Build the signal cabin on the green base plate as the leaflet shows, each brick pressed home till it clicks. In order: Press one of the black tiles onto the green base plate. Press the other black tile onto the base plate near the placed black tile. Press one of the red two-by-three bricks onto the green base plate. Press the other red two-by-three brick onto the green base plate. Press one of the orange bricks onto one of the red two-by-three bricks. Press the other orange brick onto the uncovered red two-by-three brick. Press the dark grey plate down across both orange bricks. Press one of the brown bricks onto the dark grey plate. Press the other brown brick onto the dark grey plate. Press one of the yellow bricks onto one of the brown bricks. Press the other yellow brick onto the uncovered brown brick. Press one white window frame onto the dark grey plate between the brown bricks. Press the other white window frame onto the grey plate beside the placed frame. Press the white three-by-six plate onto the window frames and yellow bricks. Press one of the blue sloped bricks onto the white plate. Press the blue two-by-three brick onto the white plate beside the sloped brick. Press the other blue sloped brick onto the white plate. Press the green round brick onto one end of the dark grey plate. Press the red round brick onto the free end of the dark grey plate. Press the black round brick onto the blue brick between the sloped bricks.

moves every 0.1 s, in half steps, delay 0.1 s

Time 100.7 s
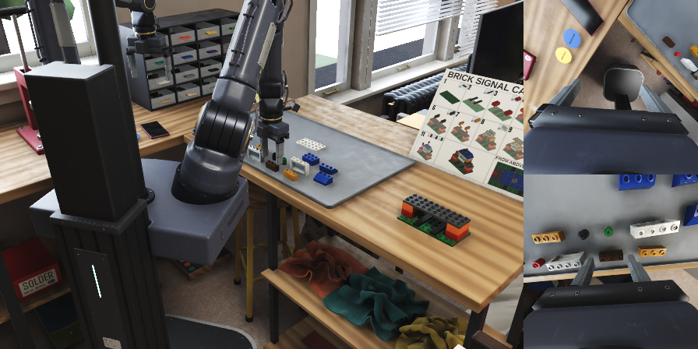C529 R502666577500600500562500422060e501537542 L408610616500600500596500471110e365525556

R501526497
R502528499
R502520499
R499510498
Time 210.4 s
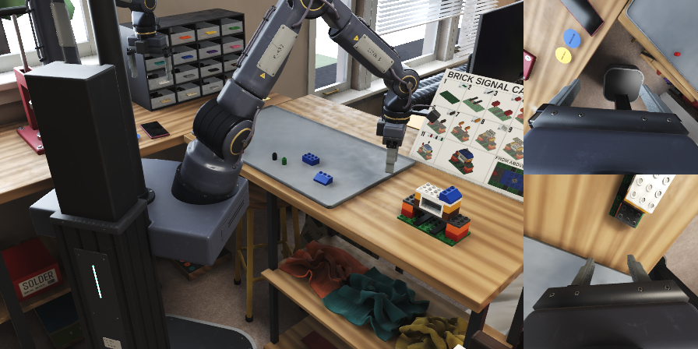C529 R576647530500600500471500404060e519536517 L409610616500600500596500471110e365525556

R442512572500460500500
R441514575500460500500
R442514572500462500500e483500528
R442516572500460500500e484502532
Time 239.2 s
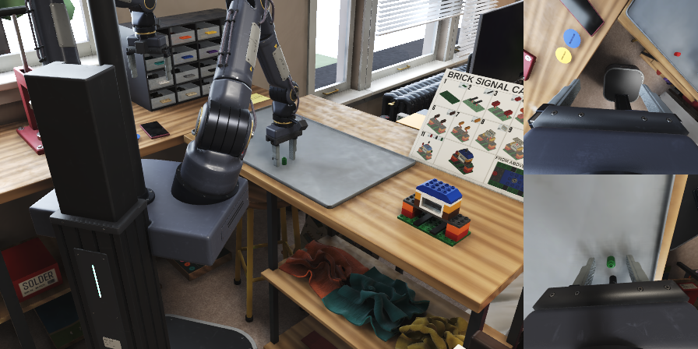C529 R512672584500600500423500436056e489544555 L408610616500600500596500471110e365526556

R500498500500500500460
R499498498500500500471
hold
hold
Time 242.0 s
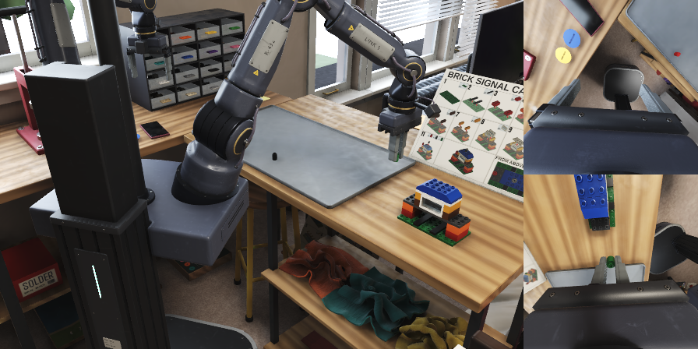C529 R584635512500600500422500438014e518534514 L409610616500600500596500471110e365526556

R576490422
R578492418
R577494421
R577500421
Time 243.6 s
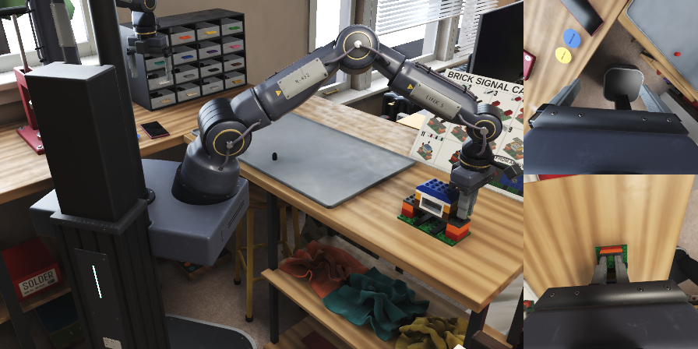C529 R613657483500600500422500438014e548565509 L409610616500600500596500471110e365526556

hold
hold
hold
R496496500
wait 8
R498502496
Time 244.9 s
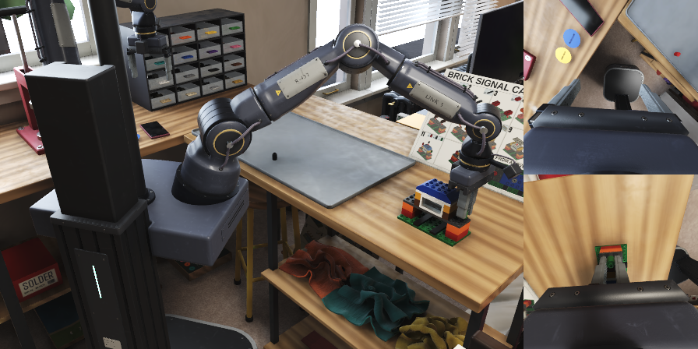C529 R613657483500600500422500438014e547564509 L409610616500600500596500471110e365526556

R498504496499500498500
R497506499
hold
R497502499
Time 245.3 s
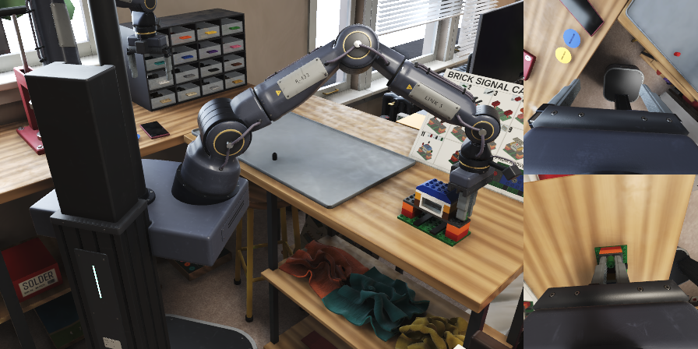C529 R613658483501600499422500438014e547565509 L409610616500600500596500471110e365526556

R497502499
R499502498
R497502499
R497506499
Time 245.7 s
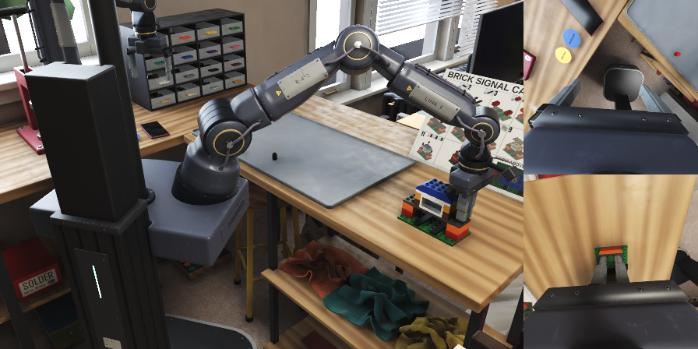C529 R613659482501600499422500438014e548565509 L409610616500600500596500471110e365526556

R497510499
R497514499
R497518499
hold
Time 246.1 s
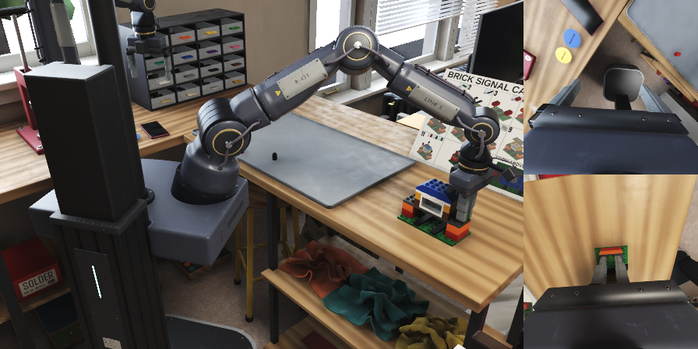C529 R613659482501600499422501438014e548565509 L408610616500600500596500471110e365526556

hold
R497512499
R497506499
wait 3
R497512499
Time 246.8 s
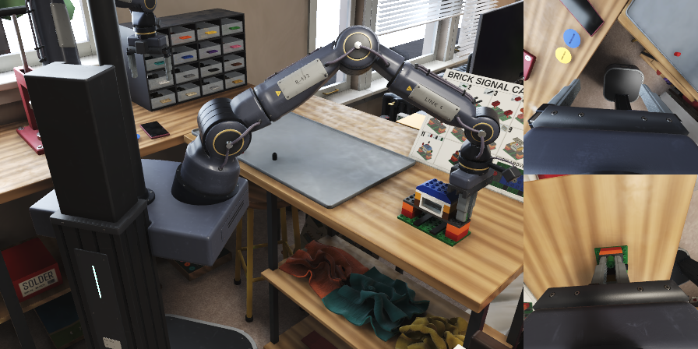C529 R613659482501600499422500438014e548565509 L409610616500600500596500471110e365526556

R497518499
R497524499
R497530499
hold
hold
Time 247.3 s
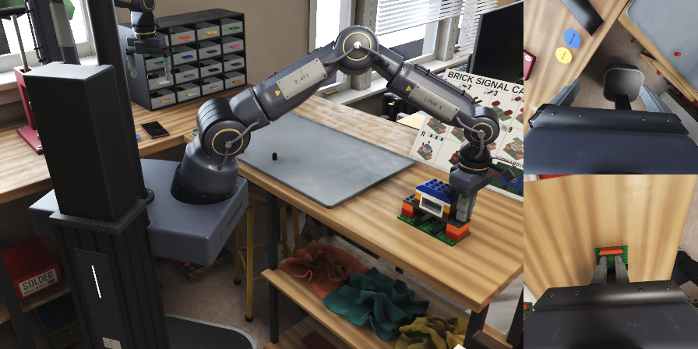C529 R613659482502600499422501438014e548566509 L408610616500600500596500471110e365526556

R497518499
R497508499
R497506499
hold
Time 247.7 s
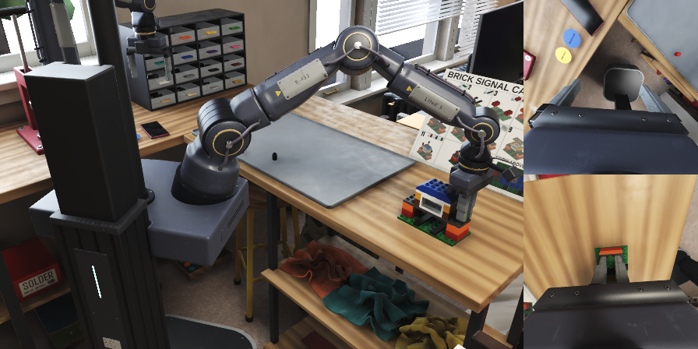C529 R613659482501600499422500438014e548565509 L409610616500600500596500471110e365526556

R497504499
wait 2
R497500499
R497494499
R497490499
R496486497
R496490497
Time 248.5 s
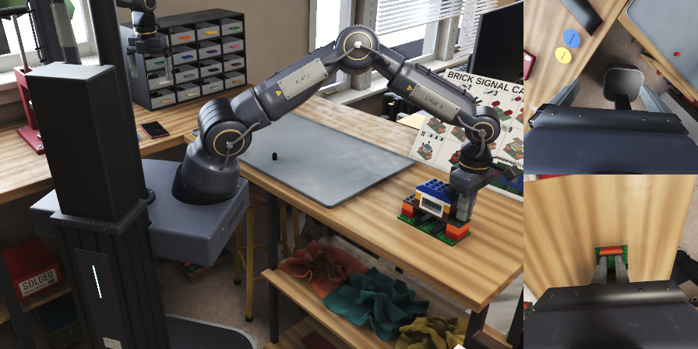C529 R613658483501600499422500438014e547565509 L409610616500600500596500471110e365526556

hold
hold
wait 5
R497500499
R497504499
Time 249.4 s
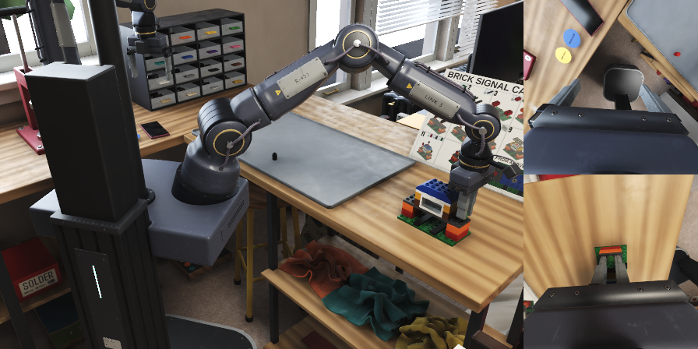C529 R613657482501600499422500438014e547564509 L409610616500600500596500471110e365526556

R497506499497500499500
R497504499
R498502501500500500500
R499502498
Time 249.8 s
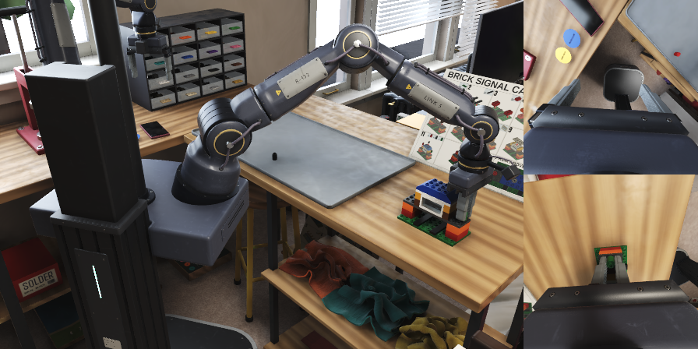C529 R613659483501600498422500438014e547565509 L409610616500600500596500471110e365526556

R499502498
R497504499
R497510499
R497518499
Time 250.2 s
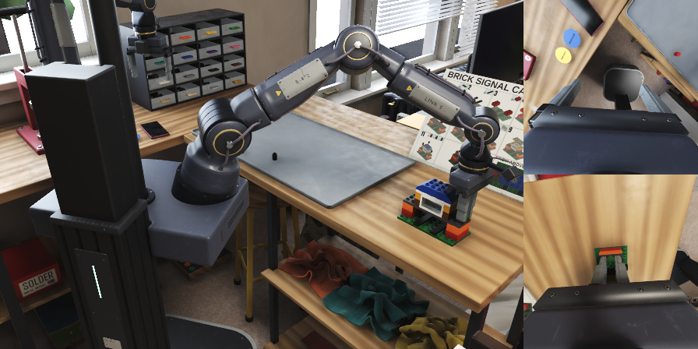C529 R613659482501600499421500438014e548565509 L409610616500600500596500471110e365526556

R497526499
R497532499
hold
R497530499
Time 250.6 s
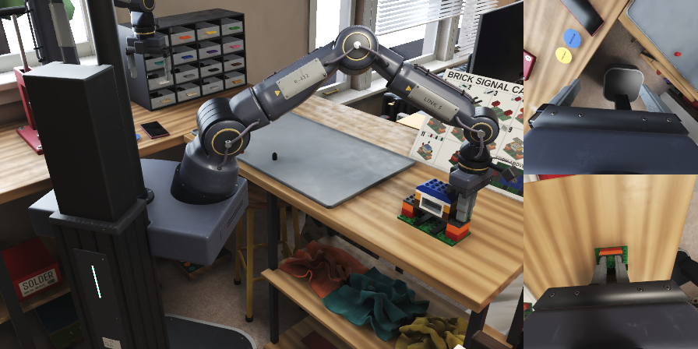C529 R613659482502600499422501438014e548565509 L408610616500600500596500471110e365525556

R497520499e503510510
R497508499
R497506499
hold
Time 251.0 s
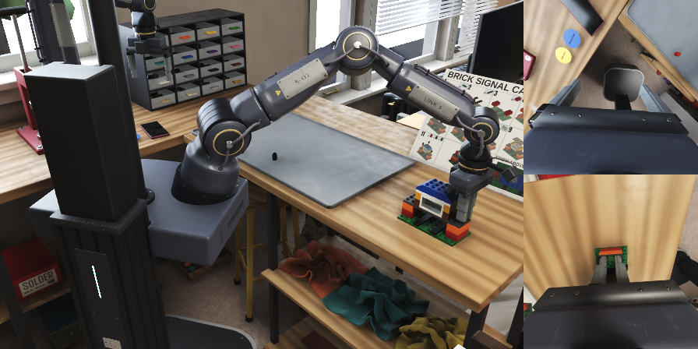C529 R613659482501600499422500438014e548566510 L409610616500600500596500471110e365526556

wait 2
R497500499
R497496499
R497490499
R497486499
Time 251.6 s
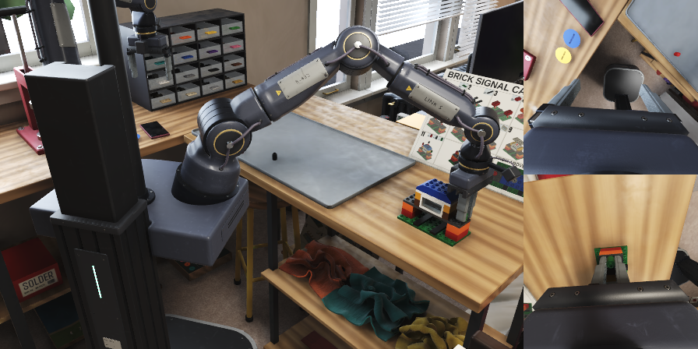C529 R613659483501600499422500438014e548565510 L409610616500600500596500471110e365526556

hold
hold
hold
hold
hold
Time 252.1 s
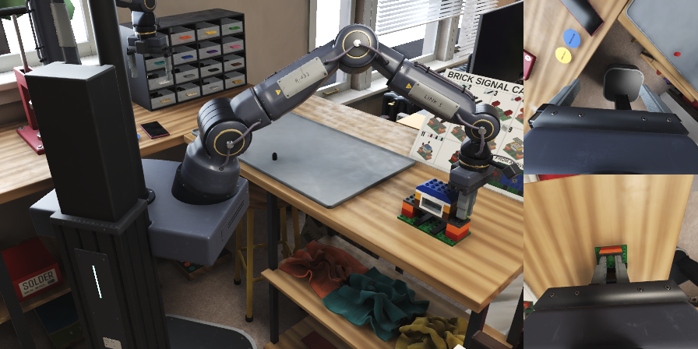C529 R613658483501600499421500438014e547565510 L409610616500600500596500471110e365526556

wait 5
R496500497
R496502497
R497504499
R499504498
R499502498
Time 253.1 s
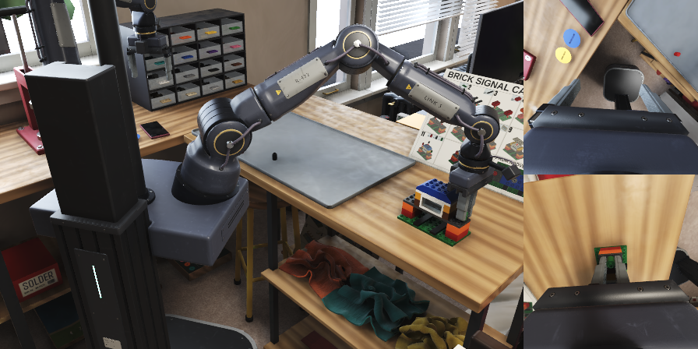C529 R613659482501600499421500438014e548565510 L409610616500600500596500471110e365526556

R497502499
R497502499
R497502499
R497510499
R497518499
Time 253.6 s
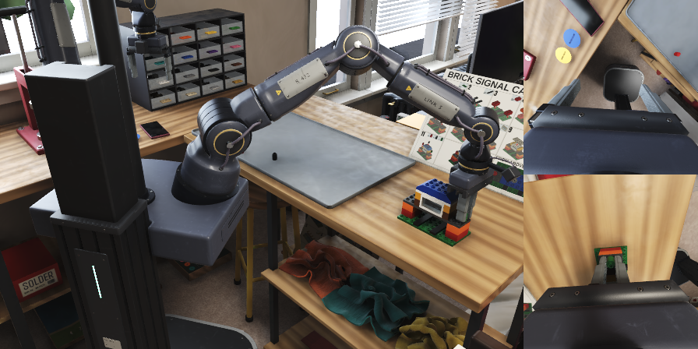C529 R613659482501600499421500438014e548565510 L409610616500600500596500471110e365526556

R497526499
R497532499
hold
R497530499498500501500
